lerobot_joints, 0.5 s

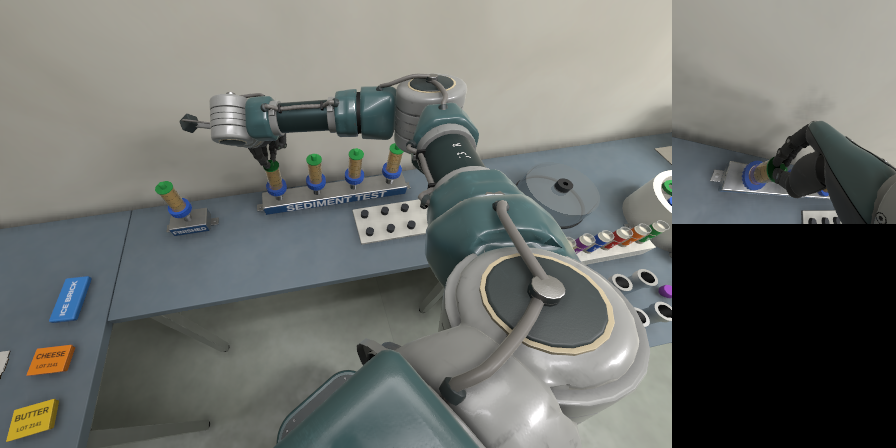R joints 73 43 -86 91 41 -89 96, 617 -235 187, -4 -3 -100, 68 -73 -1, 3, tips 15 35 124, 23 50 124, 7 57 125, -10 43 56, -22 42 51. Torso joints 761. Base. Head -38 58. Camera 108 -47 708, 42 -33 -85, -62 -78 0
{"j1.pos": 73.4, "j2.pos": 43.0, "j3.pos": -85.8, "j4.pos": 90.5, "j5.pos": 41.3, "j6.pos": -89.4, "j7.pos": 96.5, "grip.pos": 3, "thumb_x.pos": 15.0, "thumb_y.pos": 35.3, "thumb_z.pos": 123.7, "index_x.pos": 23.3, "index_y.pos": 49.7, "index_z.pos": 123.8, "middle_x.pos": 6.8, "middle_y.pos": 57.4, "middle_z.pos": 125.0, "ring_x.pos": -10.3, "ring_y.pos": 42.8, "ring_z.pos": 55.7, "little_x.pos": -22.3, "little_y.pos": 42.1, "little_z.pos": 51.0, "t1.pos": 761.2, "forward.pos": 0.0, "left.pos": 0.0, "turn_left.pos": 0.0, "pan.pos": -38.3, "tilt.pos": 57.5}

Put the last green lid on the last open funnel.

{"j1.pos": 73.3, "j2.pos": 42.9, "j3.pos": -85.7, "j4.pos": 90.3, "j5.pos": 41.3, "j6.pos": -89.6, "j7.pos": 96.8, "grip.pos": 6, "thumb_x.pos": 15.0, "thumb_y.pos": 33.3, "thumb_z.pos": 124.0, "index_x.pos": 22.9, "index_y.pos": 51.4, "index_z.pos": 124.3, "middle_x.pos": 6.5, "middle_y.pos": 59.1, "middle_z.pos": 125.1, "ring_x.pos": -10.7, "ring_y.pos": 42.2, "ring_z.pos": 56.2, "little_x.pos": -22.0, "little_y.pos": 42.2, "little_z.pos": 51.1, "t1.pos": 760.9, "forward.pos": 0.1, "left.pos": 0.0, "turn_left.pos": 0.0, "pan.pos": -38.3, "tilt.pos": 57.5}
